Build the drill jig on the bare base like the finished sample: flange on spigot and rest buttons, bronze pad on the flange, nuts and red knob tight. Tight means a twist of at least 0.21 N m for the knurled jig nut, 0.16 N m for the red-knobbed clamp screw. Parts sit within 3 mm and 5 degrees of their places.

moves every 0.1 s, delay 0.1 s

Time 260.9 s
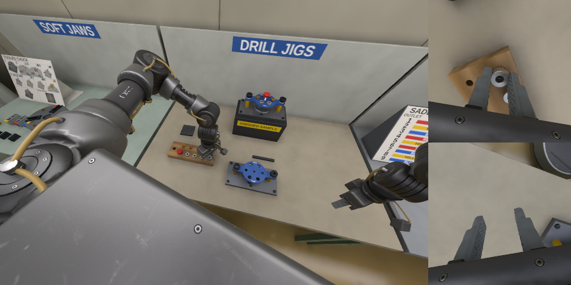C554 R615639281500600500405500468040e649545238 L494667344500600500424500435022e449559360 E528554

L521458494
L535462490e534472497
L545470487e543478495
L552476485e550482492
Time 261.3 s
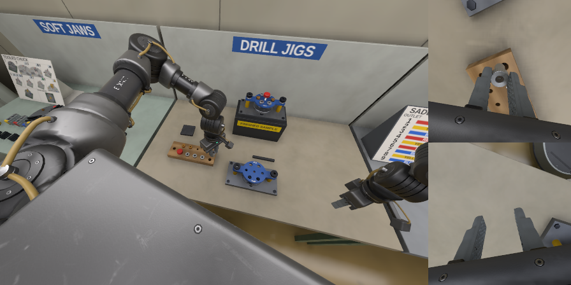C554 R615639281501600500405500468040e649545238 L501652343501600501424501435022e453549360 E528554

L553478485
L553478486500501500500
L552479485
L552479485
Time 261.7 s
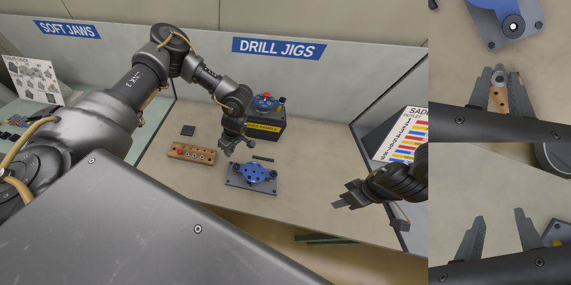C554 R615639281500600500405500468040e649545238 L521644337500600501424501435022e472543356 E528554

L552480485
L553484486
L550490486
L542505488
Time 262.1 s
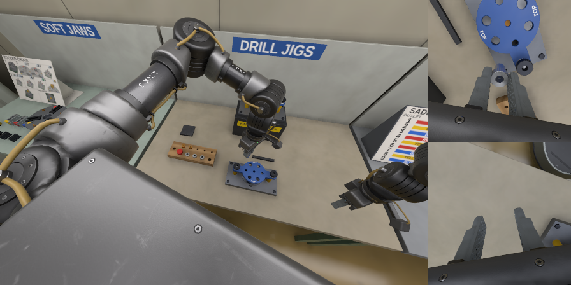C554 R615639281500600500405500468040e649545238 L540636332500600500424500435022e489540349 E528554

L530519491
L517530496
L508534498
L503529500
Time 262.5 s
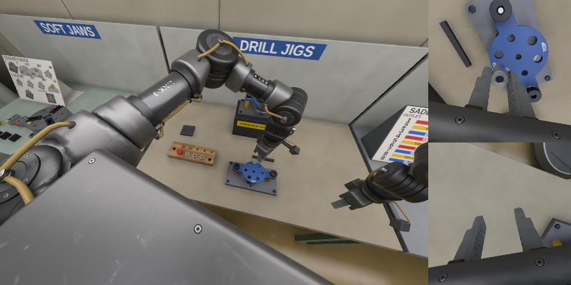C554 R614639281500600500405500468040e649545238 L553641328500600500424500435022e501545343 E528554

L501521500
L500510500
hold
hold
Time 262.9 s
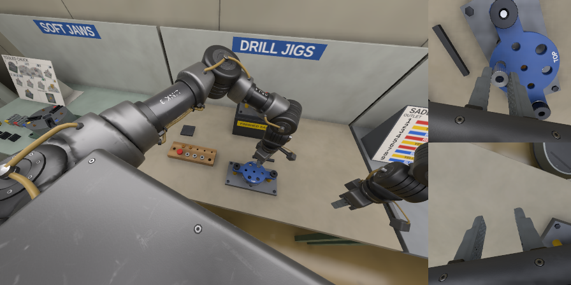C554 R615639281500600500405500468040e649545238 L554650328500600501424501435022e503551341 E528554

L499500500
hold
L499501500
L499502499499500501500
L499504499
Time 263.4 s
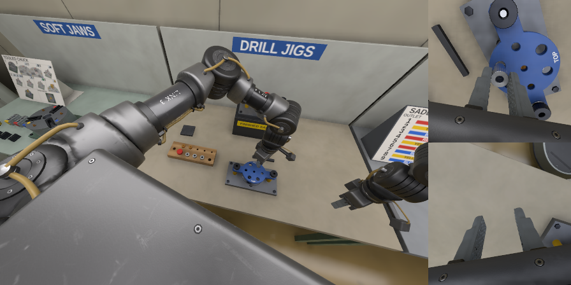C554 R615639281500600500405500468040e649545238 L554651328500600501424501435022e502551341 E528554

L499505500
L499506500
L500506500
L500506500
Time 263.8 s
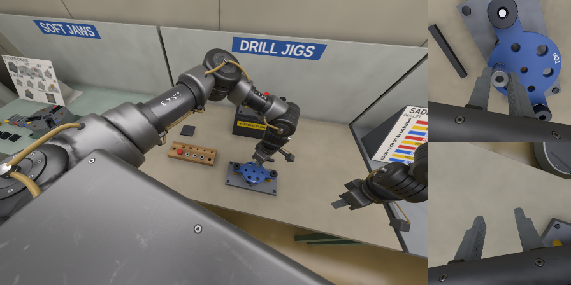C554 R615639281500600500405500468040e649545238 L554653328500600500424500435022e503553341 E528554

L499507500
L499506500
L499506500
L499506500
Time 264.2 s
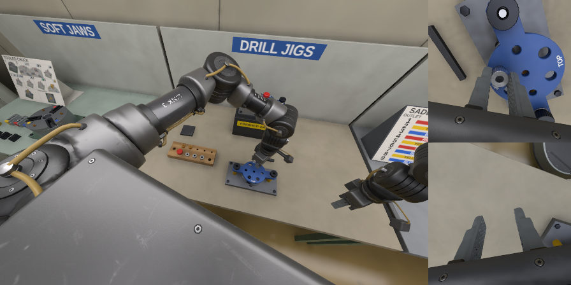C554 R615639281500600500405500468040e649545238 L554655328500600500424500435022e503554341 E528554

L499506500
L499506500
L499505500
L499504500
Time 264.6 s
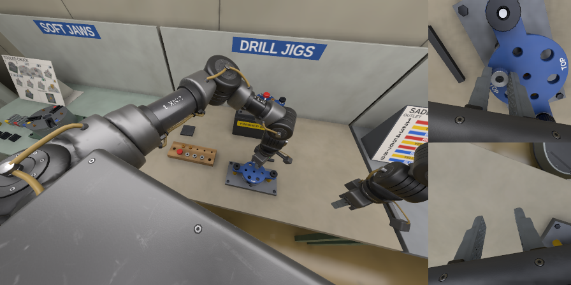C554 R615639281500600500405500468040e649545238 L554658328500600500424500435022e503556341 E528554

hold
L499501500
hold
hold
L499501500500500500510
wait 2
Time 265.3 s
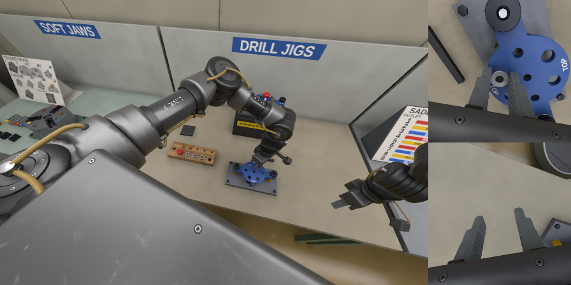C554 R615639281500600500405500468040e649545238 L554658328500600500424500435022e503557341 E528554

hold
L500497500
L500491500
L497481501
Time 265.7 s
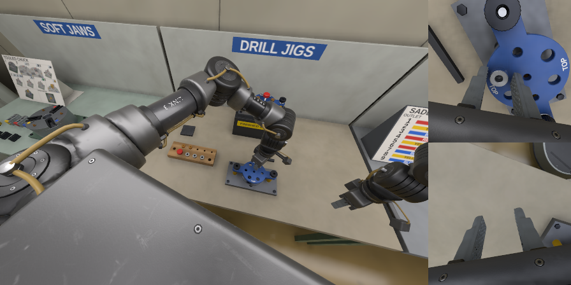C554 R615639281500600500405500468040e649545238 L554658328500600500424500435032e503557341 E528554

L490469502
L477468506500499500500
L460479511
L448493514500498500500e455488526
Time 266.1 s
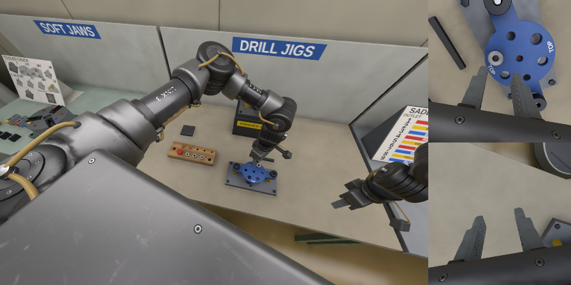C554 R614639281500600500405500468040e649545238 L548648329500600500424500435032e499550344 E528554

Re499496501 L443502516
L442505516499498501500
L443505515499498501500
L442506515
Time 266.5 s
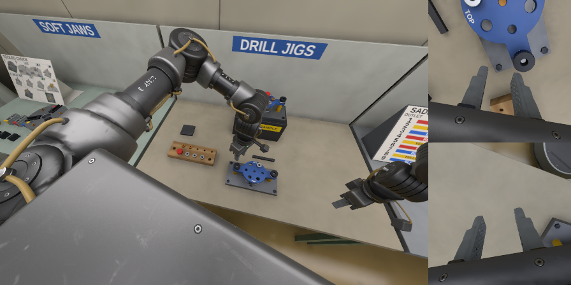C554 R615638281500600500405500468040e649543238 L527647335500600500426500433032e481546353 E528554

L443505515500499500500
L443505516500498500500
L443505515
L443507515500498500500
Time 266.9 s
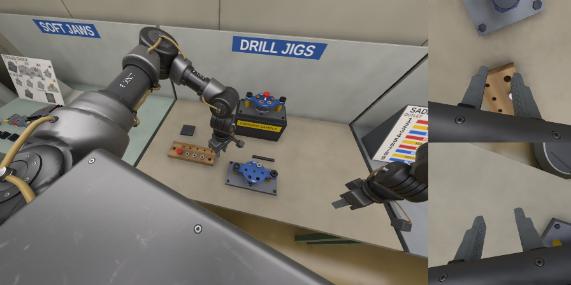C554 R615638281500600500405500468040e649543238 L506649341500600500427500432032e460546359 E528554

L446510514e447501502
Re500502500 L455517512500499501500e460507499
Re500502500 L469525509500499501500e473517499
L484529505e482528499
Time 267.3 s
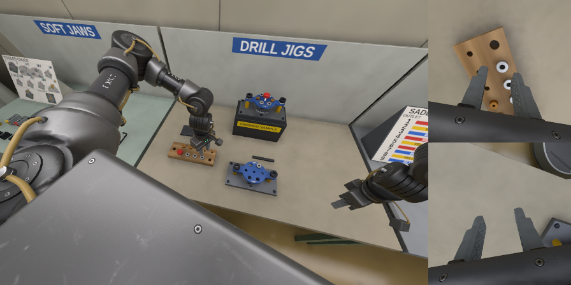C554 R615639281500600500405500468040e649543238 L487654346500600500428500431032e441548361 E528554

L494522502e490523499
L498516500e496518499
hold
hold
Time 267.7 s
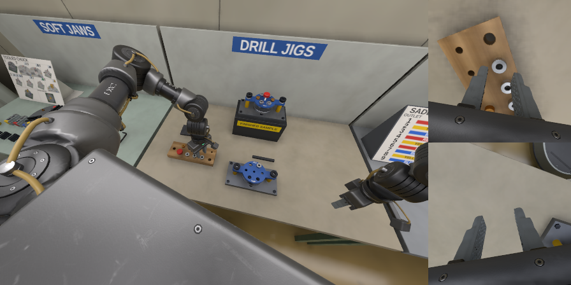C554 R615639280500600500405500468040e649544238 L484663347500600499428499430032e436557360 E528554

hold
hold
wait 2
L500504500
L501509500
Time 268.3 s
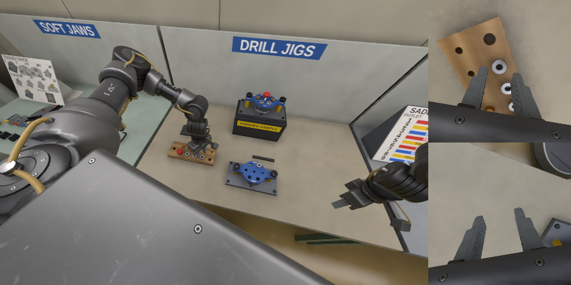C554 R615639281500600500405500468040e649544238 L484663347500600500428500430032e436558360 E528554

L501515500
L501518500
L500517500
L500513500
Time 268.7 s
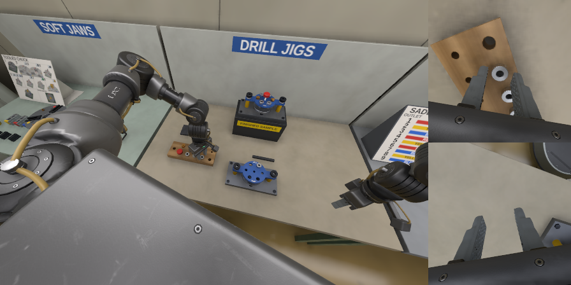C554 R615639281500600500405500468040e649544238 L484668347500600499428499430032e437561360 E528554

L500507500
L500503500501500500500
hold
L500500499500500500468
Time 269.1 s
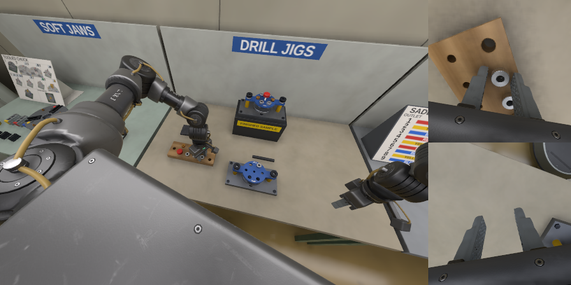C554 R615639281500600500405500468040e649544238 L484671347500600500428500430032e437564359 E528554

hold
hold
hold
hold
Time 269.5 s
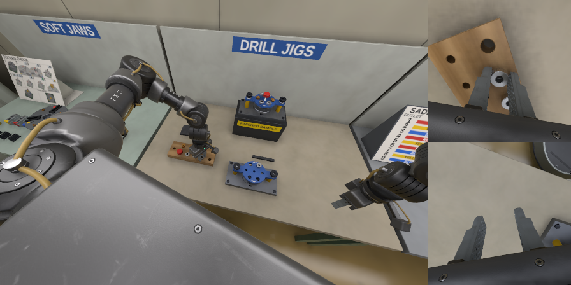C554 R615639281500600500405500468040e649544238 L484671347500600500428500430022e437564359 E528554

hold
L500493500
L500485500
L501473500501500499500
L504466499
L518462495
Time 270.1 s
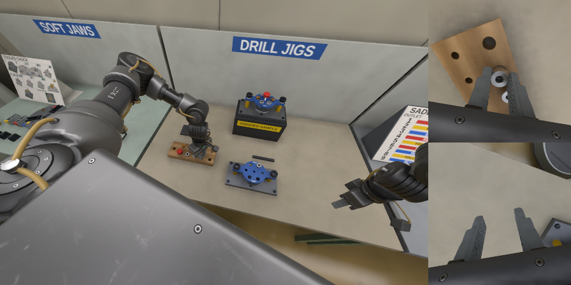C554 R615639280500600500405500468040e649544238 L484666347500600500428500430022e436561360 E528554

L533463490
R501500500e500499500 L547468487e548477502
Re499500501 L554474485
L557477484
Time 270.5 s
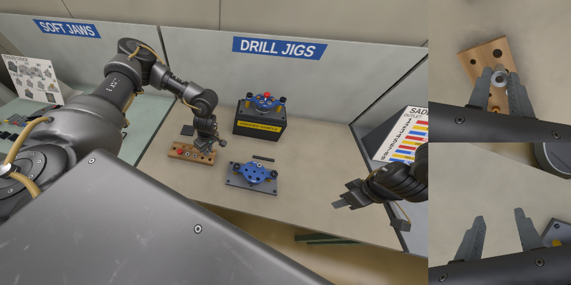C554 R615639281501600500405500468040e649544238 L495653344501600501428501430022e445552361 E528554

L557478484
L556477484
L555477484
L556478484
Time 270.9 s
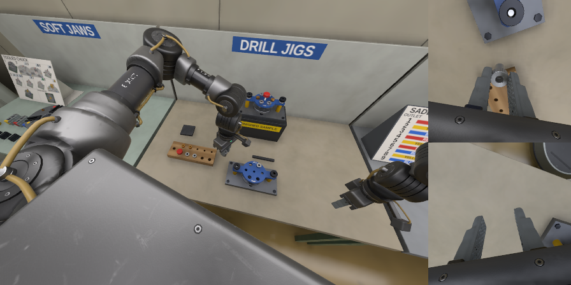C554 R615639281500600500405500468040e649544238 L516644338500600501429501430022e466546358 E528554

L556481485
L551492486
L544506488
L529522492
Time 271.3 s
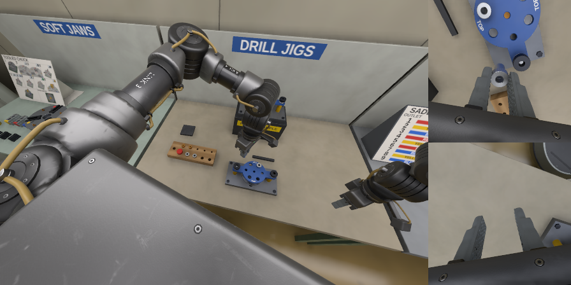C554 R615639281500600500405500468040e649544238 L536637332500600501429500430022e485542352 E528554

L516531496
L505531499e509519496
L501524500
L499512500
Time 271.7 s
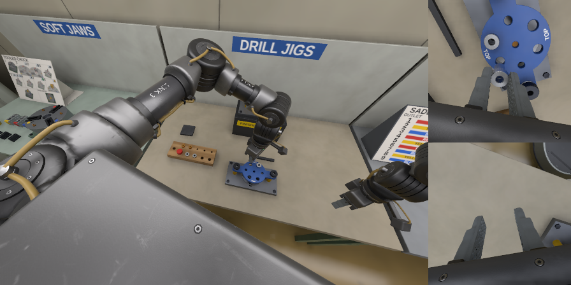C554 R615639281500600500405500468040e649544238 L545647330500600501429500430022e494550347 E528554

hold
hold
hold
L500500500
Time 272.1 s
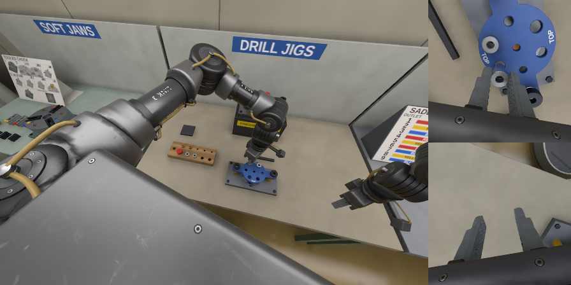C554 R615639281500600500405500468040e649544238 L545650330500600501428501430022e494552347 E528554

L500501500499500500500
L500503499
L500505499
L500506500
L500506500
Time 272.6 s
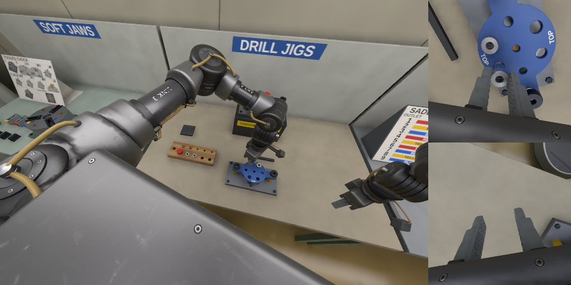C554 R615639281500600500405500468040e649544238 L545651330500600500428500430022e494553347 E528554

L500506500
L500506500
L500506500
L500506500
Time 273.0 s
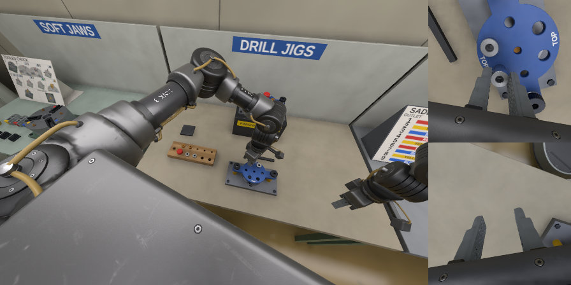C554 R615639281500600500405500468040e649544238 L545654330500600500428500430022e494554347 E528554

L500506500
L500506500
L500506500
L500505500
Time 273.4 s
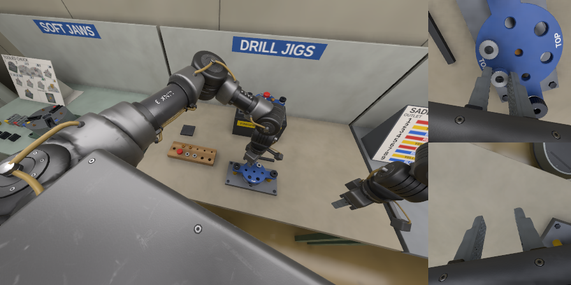C554 R615639281500600500405500468040e649544238 L545656330500600500428500430022e495556347 E528554

L500504500
L500503500
hold
hold
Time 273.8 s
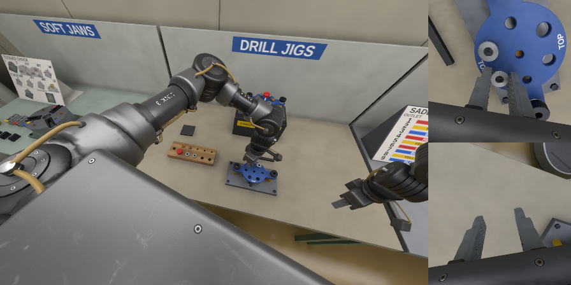C554 R615639281500600500405500468040e649544238 L545658330500600500428500430022e495557346 E528554

L500501500499500500510
hold
hold
hold
